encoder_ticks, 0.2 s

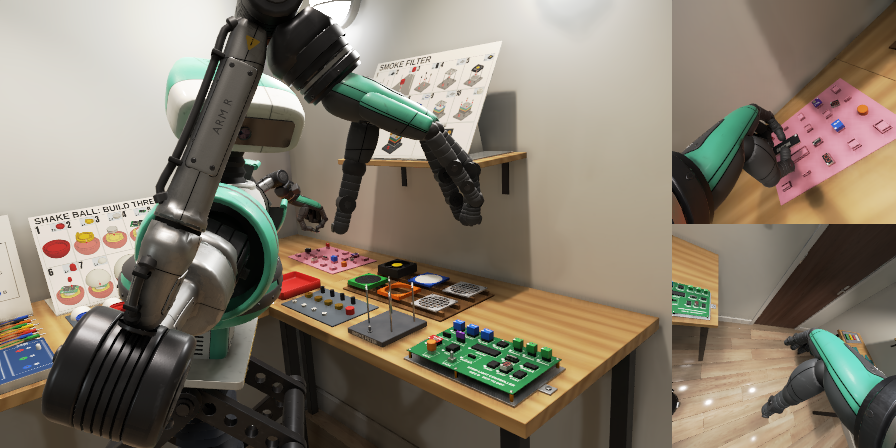R joints -21 80 95 117 99 -115 18, 299 -433 384, 0 -1 -100, 100 0 0, 96, tips 15 -12 123, 21 106 124, 4 106 125, -13 107 122, -28 104 102. L joints 130 130 -96 82 85 -68 -25, 212 763 101, 3 2 -100, -90 -44 -3, 3, tips 18 -33 107, 19 -58 108, 7 -44 65, -10 -42 57, -22 -41 52. Torso joints 195. Base. Camera 216 -901 486, 4 98 -21, 99 -6 -9
1808,2958,3133,3378,3170,739,2254,96,15,-12,123,21,106,124,4,106,125,-13,107,122,-28,104,102,3521,3528,960,2981,3010,1276,1765,3,18,-33,107,19,-58,108,7,-44,65,-10,-42,57,-22,-41,52,195,0,0,2048

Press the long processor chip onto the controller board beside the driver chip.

1807,2958,3132,3378,3169,740,2255,96,15,-12,123,21,106,124,4,106,125,-13,107,122,-28,104,102,3485,3549,1043,3077,3046,1189,1774,0,18,-36,105,19,-54,106,7,-44,65,-10,-42,57,-21,-41,52,195,0,0,2048
